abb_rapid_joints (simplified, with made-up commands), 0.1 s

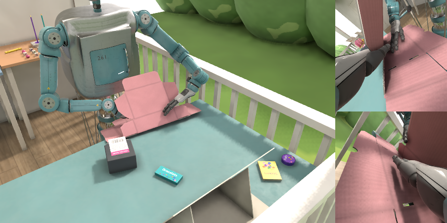R joints 16 23 -71 101 -16 -30 39, 312 55 720, 22 26 -94, 59 73 34, 29, tips 55 104 74, 26 142 98, 7 154 101. L joints 23 43 -25 90 87 -76 -77, 404 244 793, -1 -11 -99, -2 99 -11, 31, tips 56 -103 75, 25 -146 92, 4 -153 102. Torso joints 317. Base. Camera 1408 -536 1628, -69 48 -55, 58 81 -2
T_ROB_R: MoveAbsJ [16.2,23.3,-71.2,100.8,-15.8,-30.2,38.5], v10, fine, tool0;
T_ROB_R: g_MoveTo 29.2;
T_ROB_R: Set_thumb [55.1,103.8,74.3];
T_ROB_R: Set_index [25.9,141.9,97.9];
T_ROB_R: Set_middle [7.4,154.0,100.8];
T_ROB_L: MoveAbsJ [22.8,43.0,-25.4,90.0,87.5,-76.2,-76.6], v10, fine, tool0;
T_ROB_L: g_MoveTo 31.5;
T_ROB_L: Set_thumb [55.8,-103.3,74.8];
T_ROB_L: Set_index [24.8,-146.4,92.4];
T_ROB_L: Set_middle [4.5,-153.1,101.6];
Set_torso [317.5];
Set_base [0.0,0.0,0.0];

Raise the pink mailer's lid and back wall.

T_ROB_R: MoveAbsJ [19.2,22.3,-73.3,99.3,-10.6,-35.3,37.5], v150, fine, tool0;
T_ROB_R: g_MoveTo 14.5;
T_ROB_R: Set_thumb [54.5,103.7,74.4];
T_ROB_R: Set_index [25.4,141.5,98.7];
T_ROB_R: Set_middle [0.0,132.9,119.9];
T_ROB_L: MoveAbsJ [22.9,43.3,-26.1,91.5,86.0,-76.1,-75.7], v60, fine, tool0;
T_ROB_L: g_MoveTo 29.1;
T_ROB_L: Set_thumb [52.9,-104.4,74.3];
T_ROB_L: Set_index [32.8,-142.5,97.9];
T_ROB_L: Set_middle [5.2,-152.9,102.0];
Set_base [0.0,0.2,0.0];
